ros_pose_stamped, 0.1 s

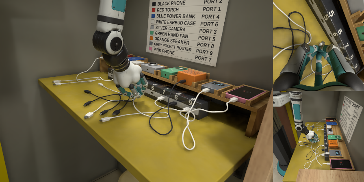R 481 -166 48, 61 12 -78, 10 -99 -8, 7, tips 0 -12 146, 8 -3 144, 6 9 146, -6 10 146, -10 -4 145. Base. Camera 27 -681 300, 62 71 -34, 77 -64 5
pose: {position: {x: 0.4811, y: -0.1659, z: 0.0484}, orientation: {x: -0.944, y: -0.037, z: -0.325, w: 0.054}}
gripper: {position: 0.0070}
thumb: {thumb_x: 0.0000, thumb_y: -0.0118, thumb_z: 0.1459}
index: {index_x: 0.0084, index_y: -0.0028, index_z: 0.1442}
middle: {middle_x: 0.0063, middle_y: 0.0091, middle_z: 0.1458}
ring: {ring_x: -0.0061, ring_y: 0.0099, ring_z: 0.1457}
little: {little_x: -0.0096, little_y: -0.0045, little_z: 0.1452}
base: {forward: 0.0000, left: 0.0000, turn_left: 0.000}

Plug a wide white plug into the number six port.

pose: {position: {x: 0.4991, y: -0.1647, z: 0.0444}, orientation: {x: -0.944, y: 0.024, z: -0.328, w: 0.020}}
gripper: {position: 0.0000}
thumb: {thumb_x: 0.0000, thumb_y: -0.0061, thumb_z: 0.1424}
index: {index_x: 0.0030, index_y: -0.0014, index_z: 0.1410}
middle: {middle_x: 0.0020, middle_y: 0.0031, middle_z: 0.1418}
ring: {ring_x: -0.0022, ring_y: 0.0029, ring_z: 0.1415}
little: {little_x: -0.0025, little_y: -0.0011, little_z: 0.1410}
base: {forward: 0.0000, left: 0.0001, turn_left: 0.000}
